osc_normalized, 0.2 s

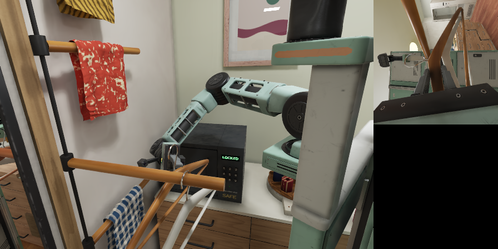R 452 147 103, -91 38 15, -6 23 -97, 29. Camera 65 432 388, 73 -61 -30, -65 -76 -4

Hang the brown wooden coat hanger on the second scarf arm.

[-0.027, 0.023, 0.000, 0.027, 0.035, 0.042, 0.60]
